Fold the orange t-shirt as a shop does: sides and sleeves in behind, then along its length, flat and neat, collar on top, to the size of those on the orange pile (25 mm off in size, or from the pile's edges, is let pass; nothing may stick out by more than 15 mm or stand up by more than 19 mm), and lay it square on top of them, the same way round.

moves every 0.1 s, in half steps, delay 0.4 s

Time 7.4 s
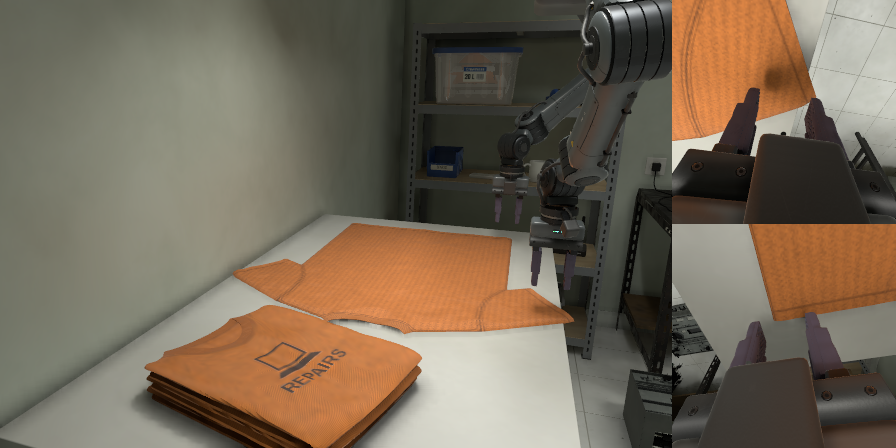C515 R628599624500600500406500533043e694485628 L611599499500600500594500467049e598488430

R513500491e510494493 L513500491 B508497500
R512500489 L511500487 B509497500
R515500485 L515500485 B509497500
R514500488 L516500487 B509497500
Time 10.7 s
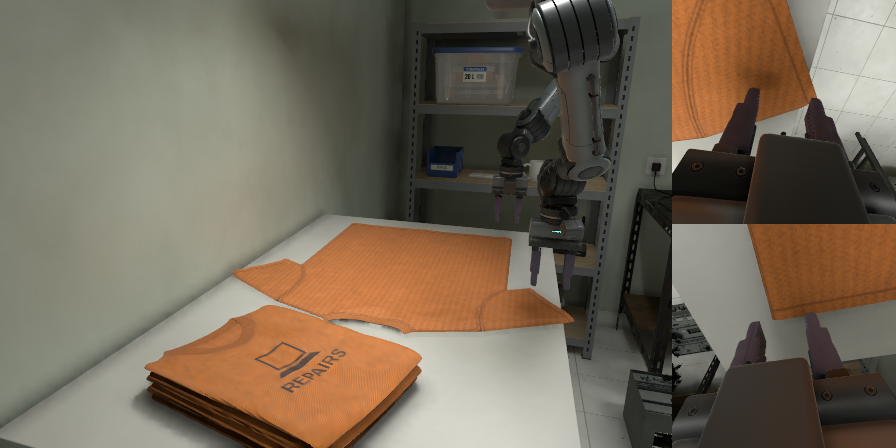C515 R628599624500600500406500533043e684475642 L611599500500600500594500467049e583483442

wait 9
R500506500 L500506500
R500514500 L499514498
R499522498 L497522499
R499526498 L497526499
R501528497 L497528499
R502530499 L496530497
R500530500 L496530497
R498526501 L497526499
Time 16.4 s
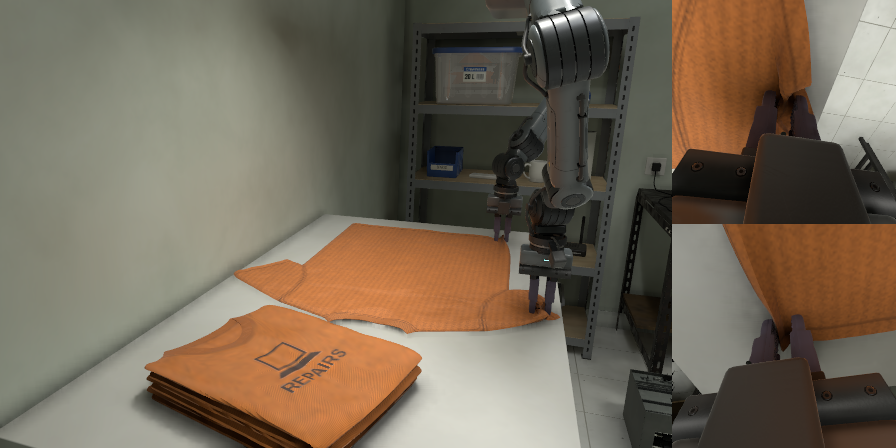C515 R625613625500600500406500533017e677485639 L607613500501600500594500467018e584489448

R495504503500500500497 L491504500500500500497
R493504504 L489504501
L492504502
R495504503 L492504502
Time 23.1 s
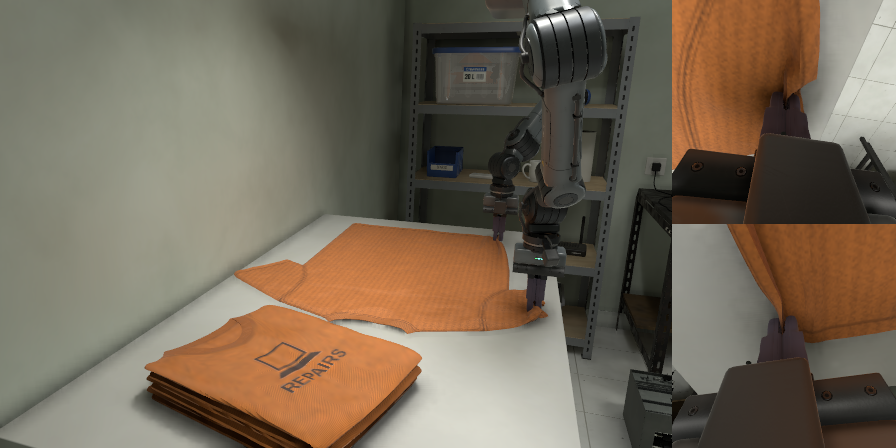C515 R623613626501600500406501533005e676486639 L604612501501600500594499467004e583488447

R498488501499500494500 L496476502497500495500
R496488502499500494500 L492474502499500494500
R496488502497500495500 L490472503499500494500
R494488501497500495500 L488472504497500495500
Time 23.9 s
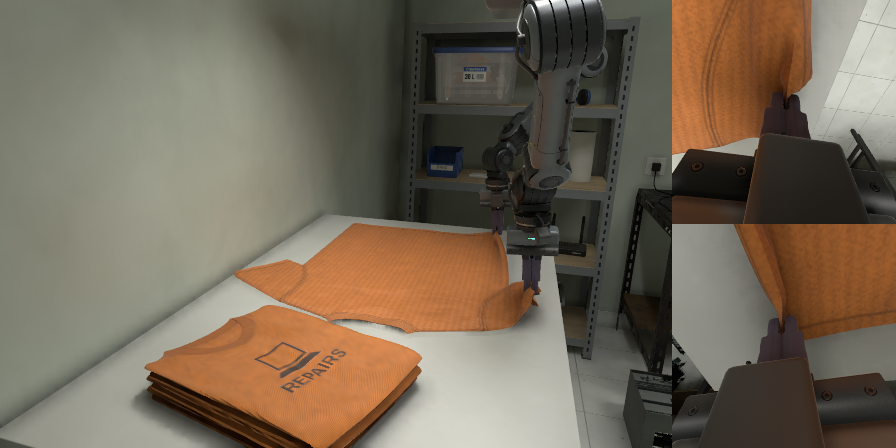C515 R622608626508600497406508533005e676485640 L602602501507600498594493468004e580483442

R489486506498500492500 L476468510496500493500
R488486504497500490500 L472468512498500492500
R486486503495500491500 L468470512497500490500
R485486506498500492500 L465472511497500490500
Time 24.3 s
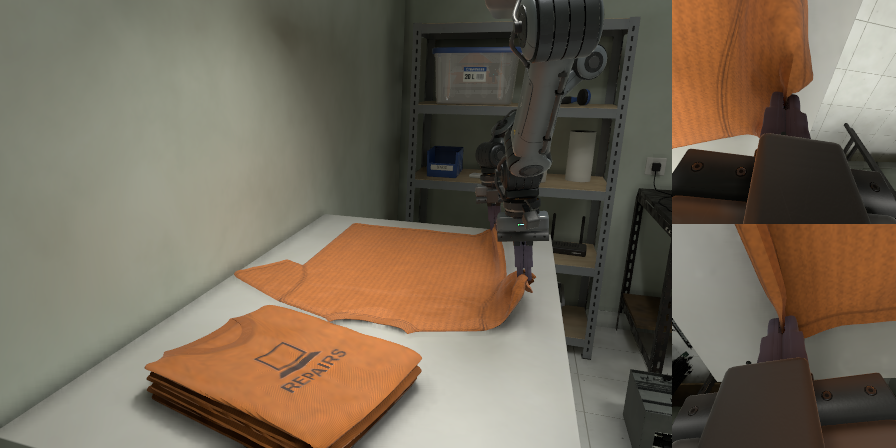C515 R620605626513599495407514533005e675486638 L598595503512599496594487468004e577480439

R484486508497500490500 L464474514497500490500
R483488507497500490500 L460474514495500491500
R482490505497502490500 L456476516495500491500
R481490507497500490500 L456480516497500490500
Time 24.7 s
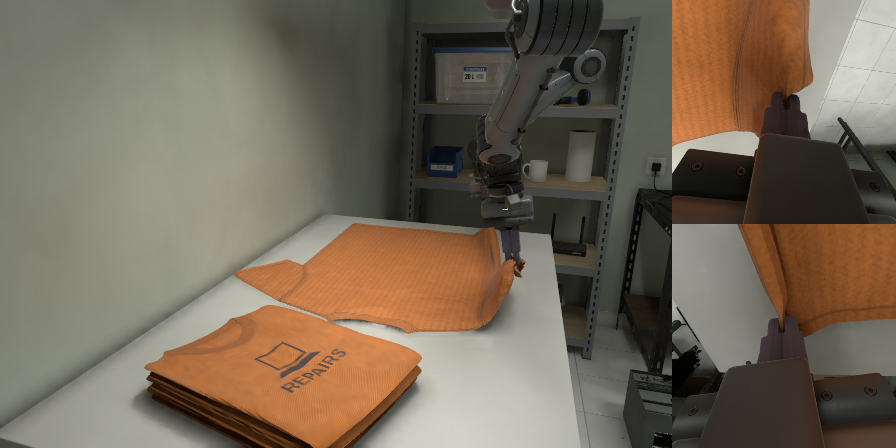C515 R618602627519598493408520532005e673489635 L592588505518598493593481468004e576479439

R480490508497500490500 L455482514497502490500e461534538
R478492509497500490500 L452484516494502489500e433528539
R477494507497500490500 L448486518494500489500e417518541
R477494507497500490500 L447490519496500488500e403504534
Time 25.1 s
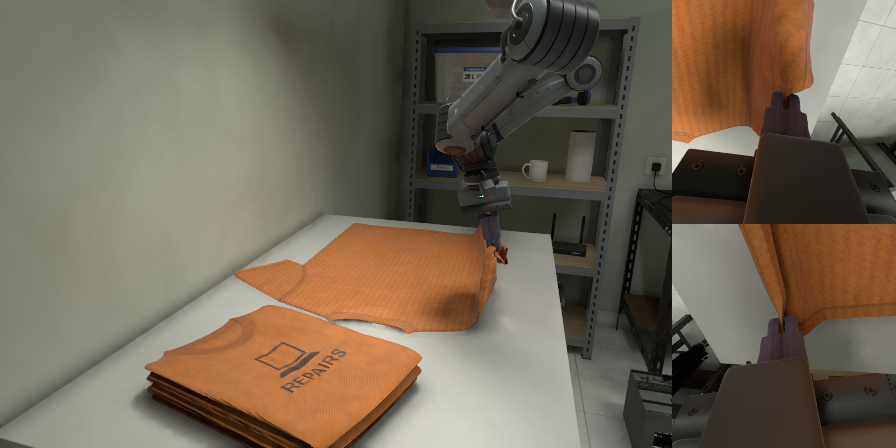C515 R614599629525596491409527532005e669494628 L583582508524597491592474469004e576485443

R479496507496500488500 L447494516497500490500e395492532
R477498507497500490500 L446498517495500491500e403486534
R479498507497500490500 L452500516495500491500e420488537
R489500506 L471500513e454492524
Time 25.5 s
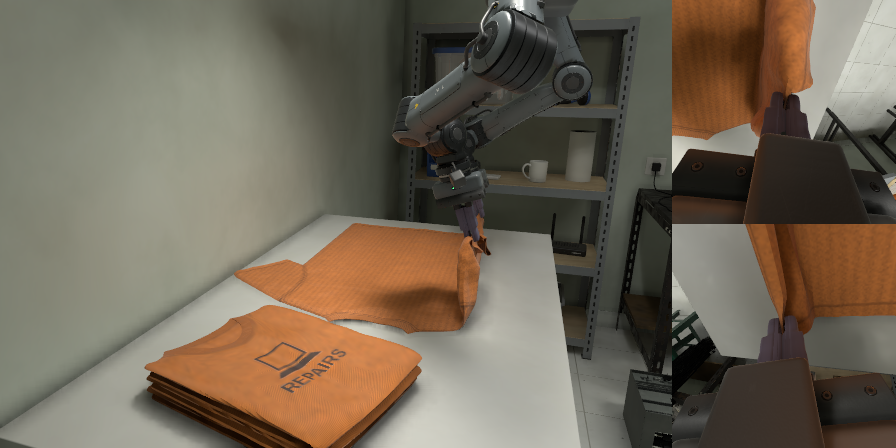C515 R609597631532594489411534532005e660500620 L573579512531594489589467470004e564490451

L490500503
R504500500 L504502498501500497500
hold
hold
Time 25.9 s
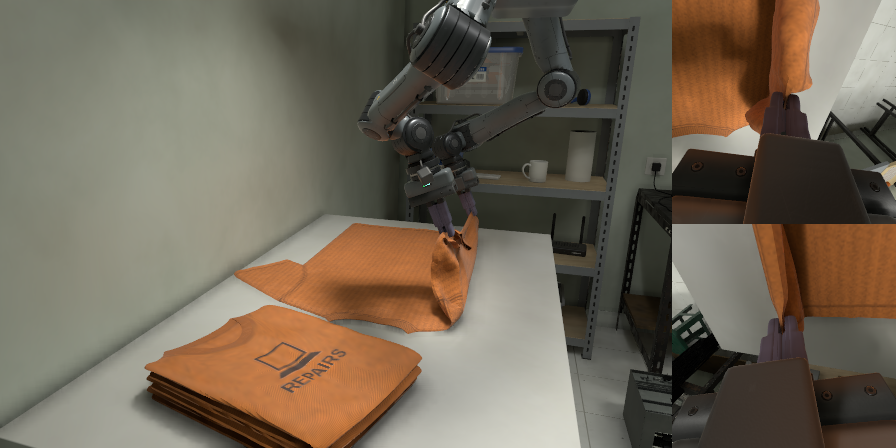C515 R604596632539591487414541531005e649504613 L561578516538592486587460471004e543488459

hold
R500500500
hold
hold
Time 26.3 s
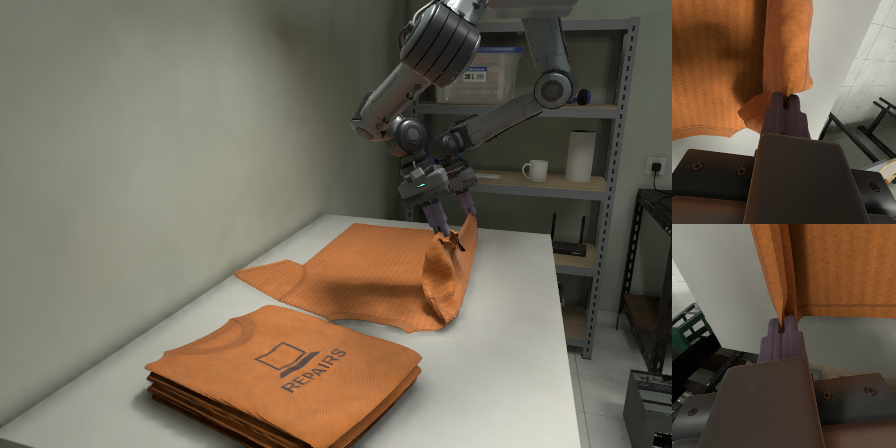C515 R604596632539591486414542531005e648505612 L560578516539591486586459471004e542487460

hold
hold
hold
hold
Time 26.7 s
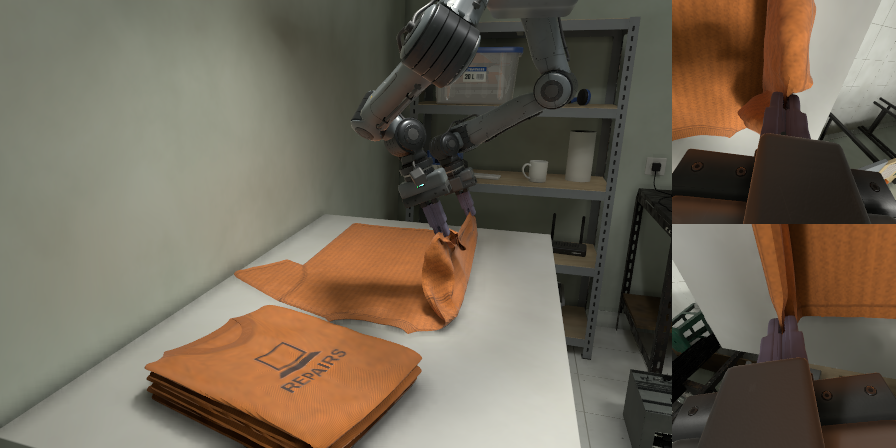C515 R604596632539591486414542531005e648505612 L560578516539591487586459471004e542487459

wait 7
R490500503498500496500 L480500508499502498500e477496516
R480500506495498491500 L462502518498502496500e457494529
R472502508495498491500 L448506520498502496500e453492536
R477504507495500491500 L451510519499500494500e458492535
R484506508497500490500 L457516518499500494500e460492536
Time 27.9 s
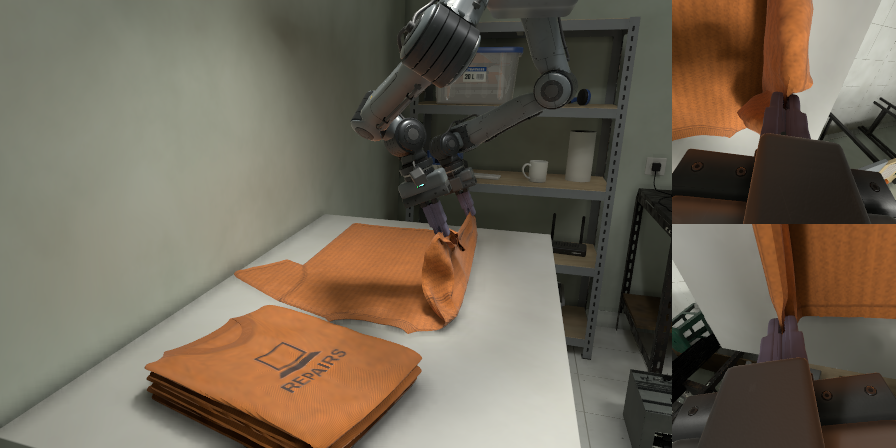C515 R604596632540591486415542531005e648505612 L560578516539591486586458471004e542487459

R481506507497500490500 L456520516498500496500e463492537
R480508506497500490500 L458520515498500496500e466492538
R482510505498500492500 L462522513498500496500e469492541
R485510506498500492500 L464526514498500496500e470494542
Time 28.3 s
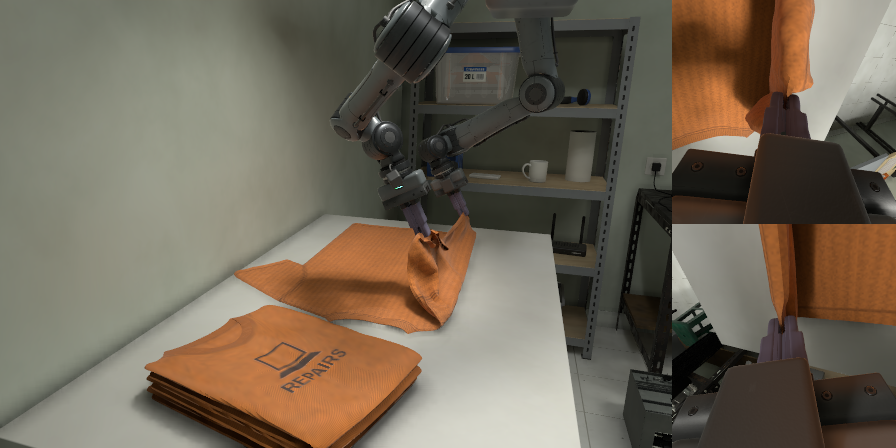C515 R599597634546587483417549529005e638507611 L549580520543589485584455470004e532486467

R488510506496500493500 L468526512500500496500e473494543
R488510506496500493500 L470528511500500496500e476496544
R488510504498500492500 L472528508498500496500e481498546
R490512503498500492500 L477528507498500496500e490504546
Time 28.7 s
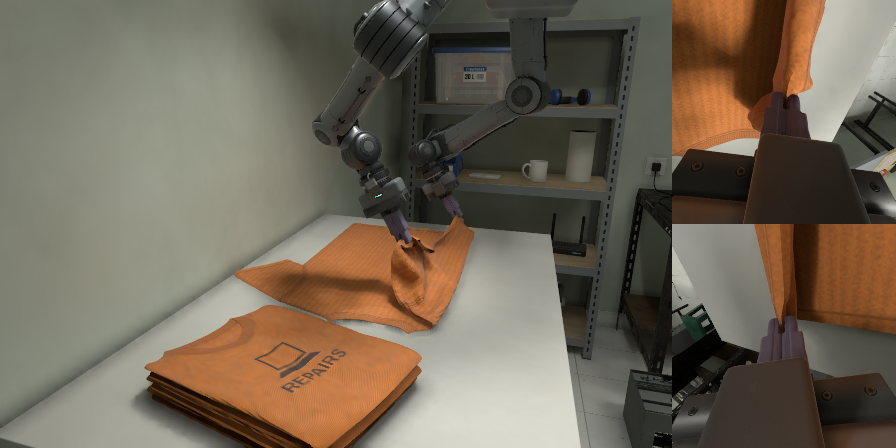C515 R595599635552584482421555527005e631509614 L540585523545588484583452471004e525484475

R492512502496500493500 L480528508498500496500e496508545
R493512504496500493500 L481528507498500496500
R493510504499500494500 L485526506498500496500
R494510501499500494500 L488526504498500496500
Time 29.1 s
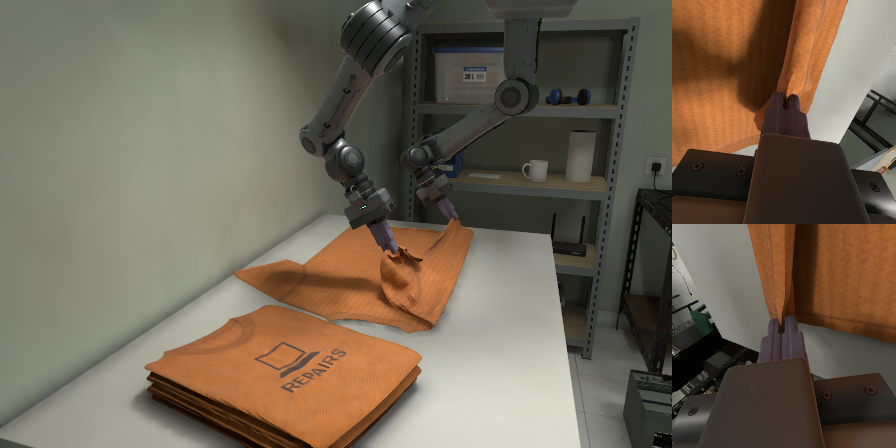C515 R592601636556580480424560526005e625510618 L534591526548586483581449471004e519483485

R497512499497500495500 L490526503497500495500
R496510502497500495500 L493526504497500495500
R497508504499500494500 L493524504500500496500
R496508502497500495500 L498522501498500496500
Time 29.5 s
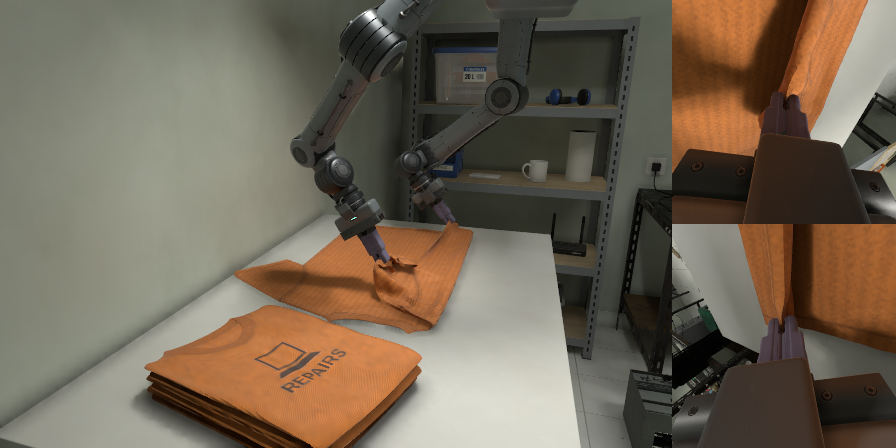C515 R591604637560577479428564525005e619510623 L530597527551584482579446472004e519485495

R499508498498500496500 L502522499497500495500
R498508501500500496500 L512524496496500493500e534514588
R501506502 L496518502499500498500e539510588
R501506502498500496500 L476514515502500504500e518500552
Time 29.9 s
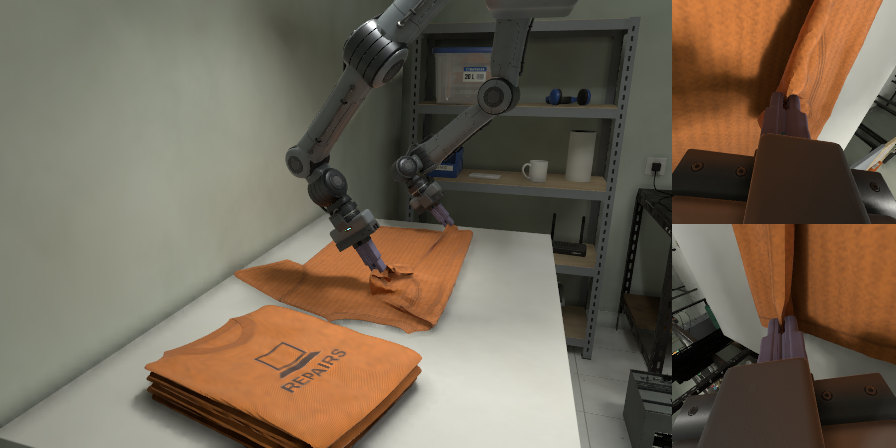C515 R590606637564574477431568524005e615510627 L528603528554582481577443473004e521488507

R500506500 L486510507499500498500e492490511
L504504491e488492495
L509502486498500496500e495496494
hold
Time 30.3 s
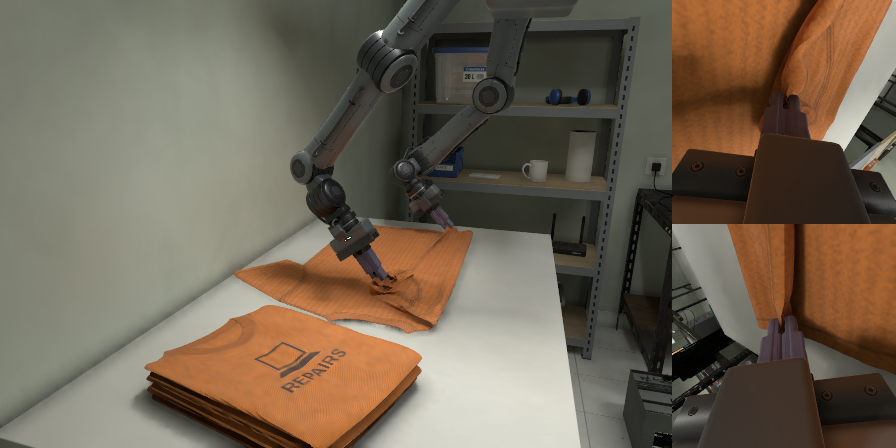C515 R590607637566572477432570524004e612510629 L528607528556580481576441474004e528491524

R498500501 L500500500
hold
hold
R500500500499500498509 L500500500
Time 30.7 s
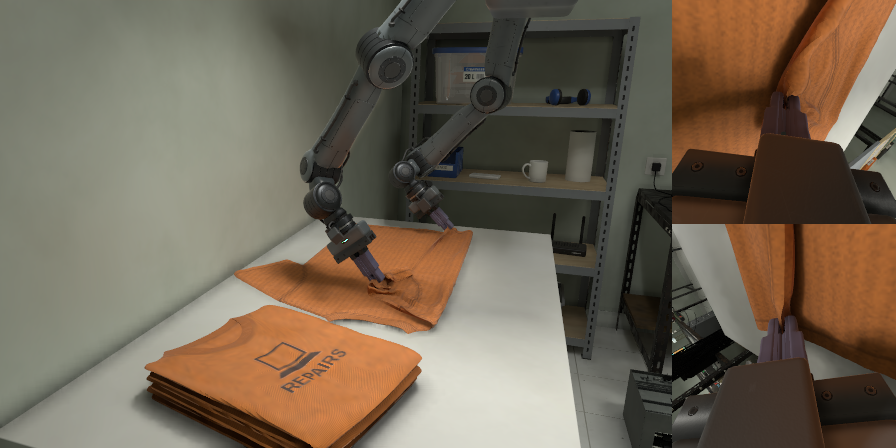C515 R590608637566571476433570523004e611509630 L528608528558579480574438474004e527489525

R500498500 L500498500
R498496501500500500510 L498498501500500500506
R499496498500500500504 L498496501
R499496498 L500496500500500500514
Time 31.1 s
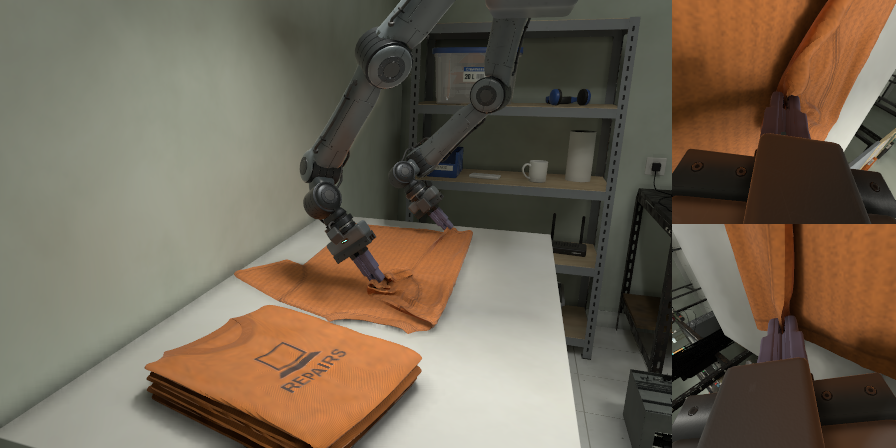C515 R590608637566571476433571523004e610509630 L528608528558579480575439474004e526489525

R496496502 L497494499
R496496502500500500510 L496494500500500500522
R495496503 L495496503
R493496504500500500520 L493496504500502500504
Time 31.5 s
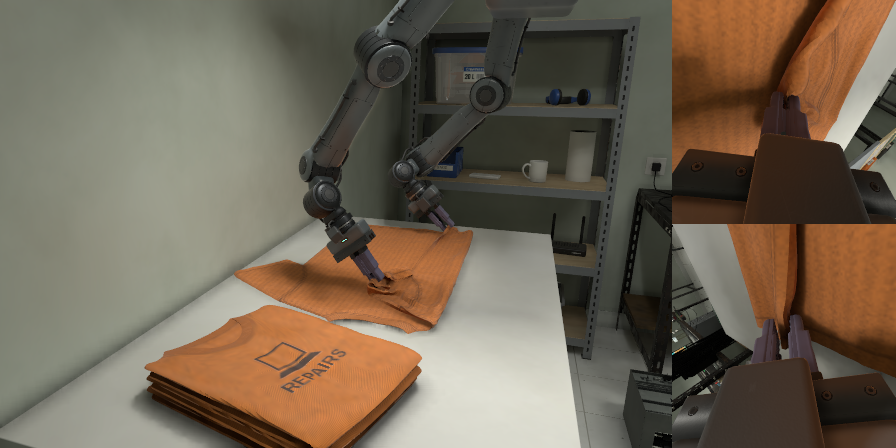C515 R590607637567571476433571523015e610509630 L528607528558579480575439474004e526489525

R487496505 L488498504
R480498506500500500507 L483498507500500500504
R477498507 L478498509
R474498511501500502503 L474498511500498500503
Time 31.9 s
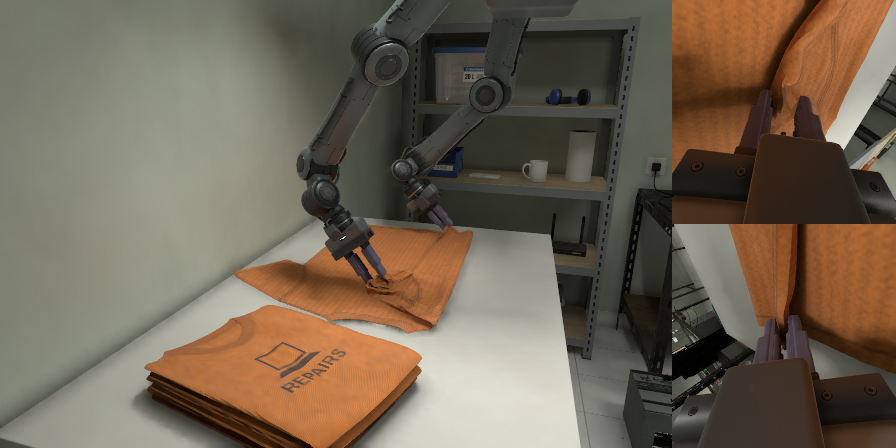C515 R589607637567571476433571523018e610509630 L527606528558579480575439474030e524488524

R470496511504500507500 L476498510503500505500
R470494511505500513503 L476498506504500512500e478488489
R474492507507500517500 L482494500502500512500e458478463
R479490507507500519500 L486488503505500513500e445472436
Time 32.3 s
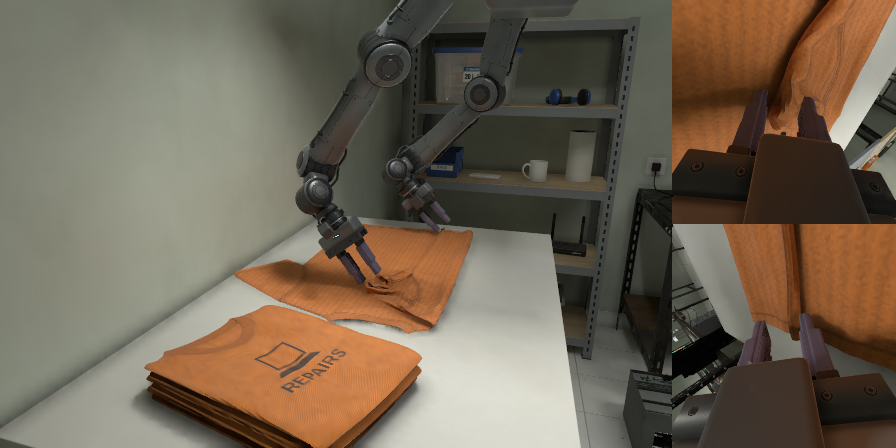C515 R584606639567571476433571523036e607509631 L522606530558579480574439473037e527489528

R479486507506500520503 L484482508506500515504e448470421
R477480507507500521500 L478476509507500517500e455468417
R474476511508500520500 L479474511507500517500e462468423
R475476508508500520500 L481474507507500517500
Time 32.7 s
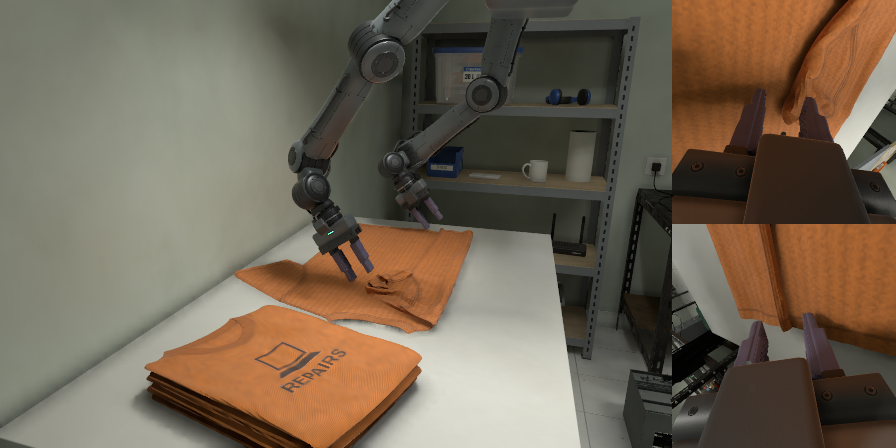C515 R578604641559578479426562526039e608509630 L518605531552584481579445472037e523486525

R475476508507500519503 L486476507506500515503
R481480507506500515500 L489480506504500512500
R485484506504500512500 L492484506505500509500
R493490504
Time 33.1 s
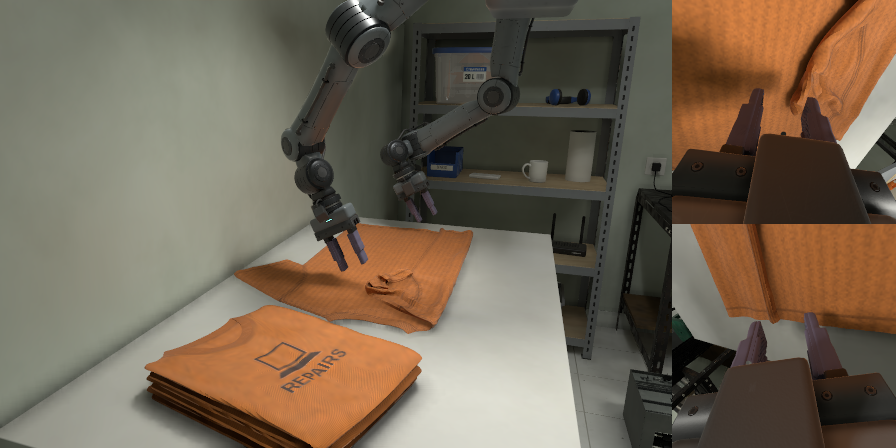C515 R573600643546588484417548529042e615510626 L514600533540590485585457470041e513479508

hold
R498500501 L502500499
hold
hold
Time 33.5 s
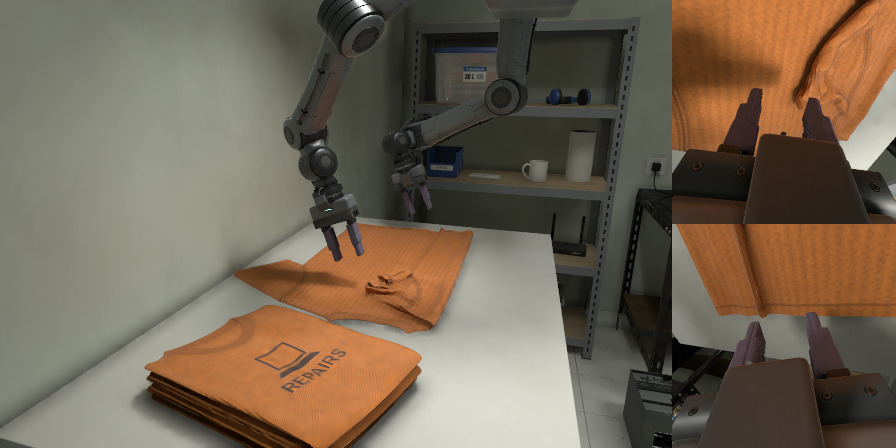C515 R569596644536592487413538531045e619510623 L511596534532594489589466469044e509475499

hold
L507500496
L517500493499500498496
L526500489
L532502488498500496494
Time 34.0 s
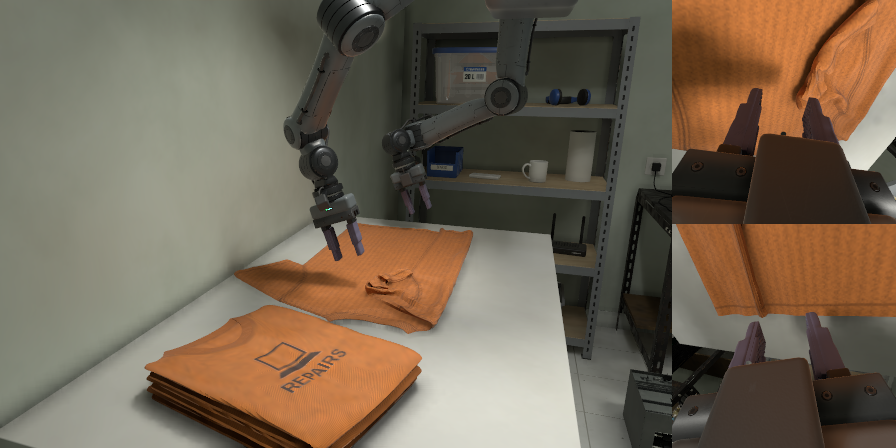C515 R568596644536592487413538530045e619510623 L512596534533594489589466469044e509475498

L536502483498500496500
L541502483498500496497
L544504481497500495500
L547506482497500495500
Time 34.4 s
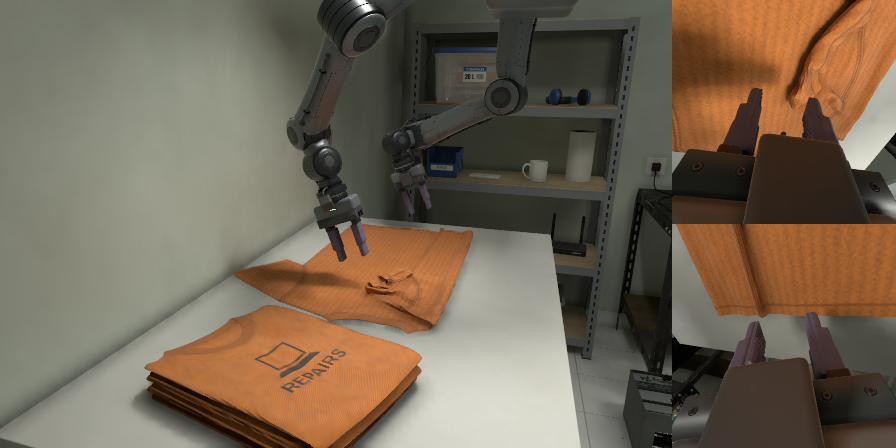C515 R569596644536592487413538530045e619510623 L515596533533594488588465469044e510475496

L551506480
L554508479501500497496
L553512477
L550514479
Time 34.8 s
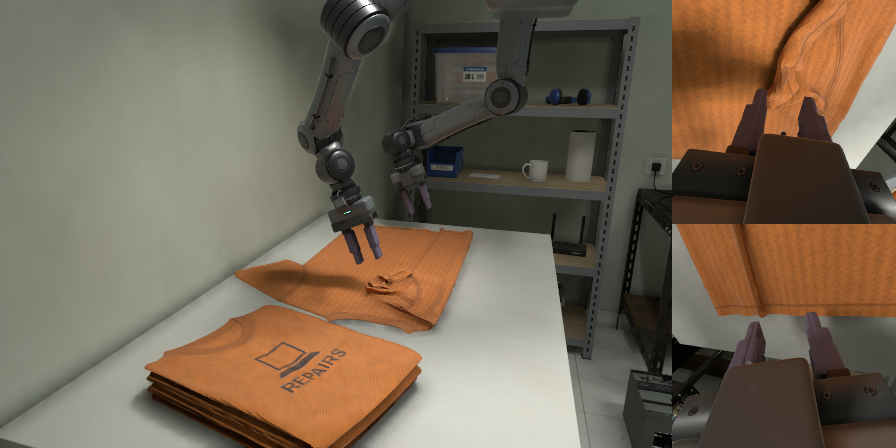C515 R569596644536592487413538530045e619510623 L524596529536592487587461469035e511476492

L539516484
L528520490
L518526495
L512530496e507514517
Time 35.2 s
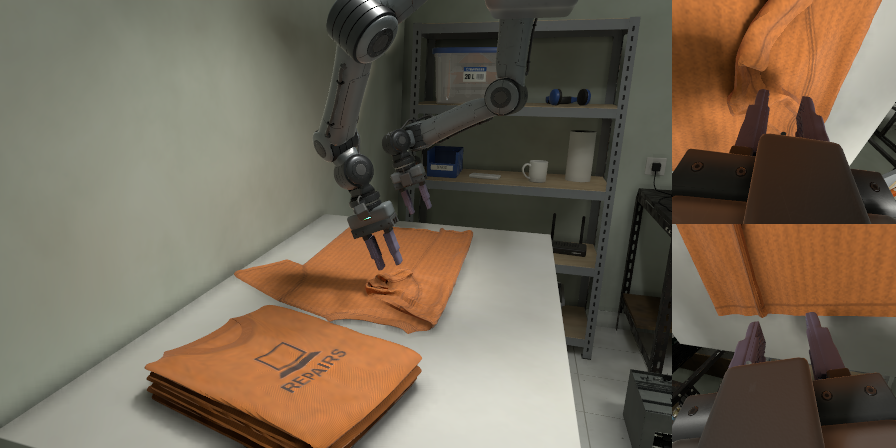C515 R568596644536592487413538530045e619510623 L535598524538592486586460470031e514478486

L505528497
L500524500
L495514503
L485504506
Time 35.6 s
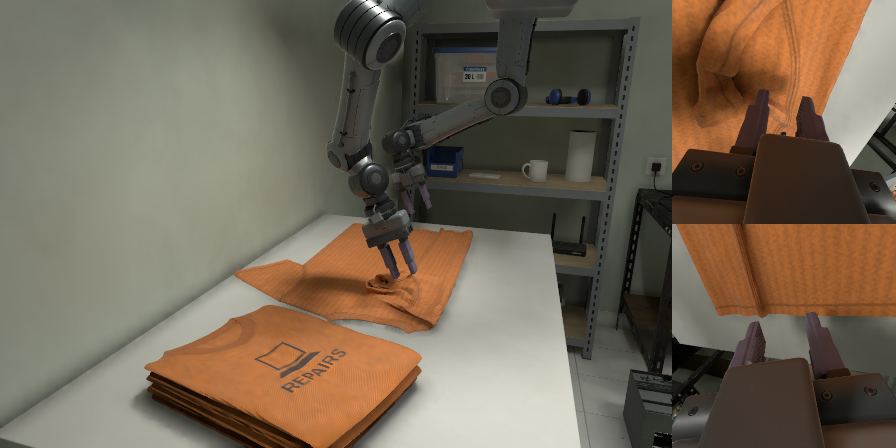C515 R568596644536592487413538530045e619510623 L542603522538591486586460470031e517481485

R500500500 L479500507
L480500508
L481500507
L481500507
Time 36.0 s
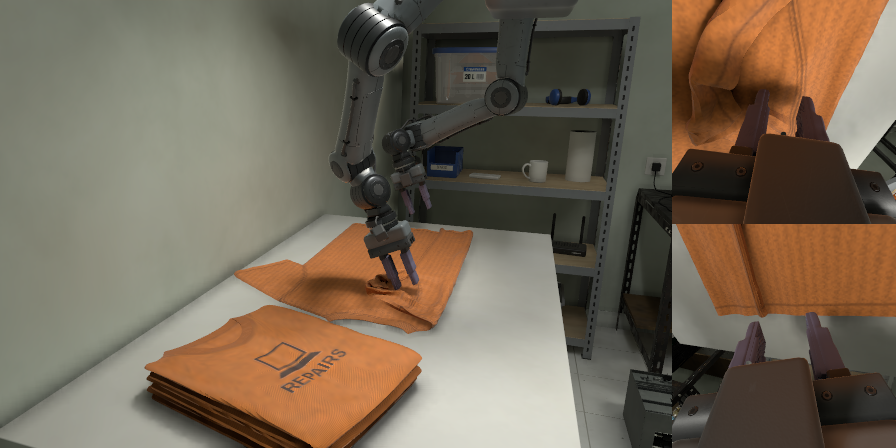C515 R569596644536592487413538530045e619510623 L542608522538591486586459470031e518484488

L480500506
L480500506
L481500507
L481500507
